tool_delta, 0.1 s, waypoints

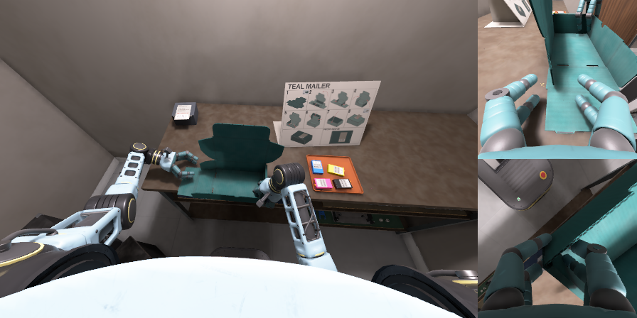R 97 623 227, -21 98 5, -71 -19 67, 7, tips 19 -16 130, 19 7 130, -19 15 129, -19 -12 129. L -207 618 365, 91 41 -7, -7 -1 -100, 58, tips 19 37 131, 19 -37 131, -19 -37 131, -19 37 131. Base. Head 4 56. Camera 1454, 0 83 55, 100 0 0

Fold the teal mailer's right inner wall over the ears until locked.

R502498498500500500493t500507497i500488494m500487495r500511496 L500500500500499500501t500500501i500500500m500499500r500501500 B500500500 E499499
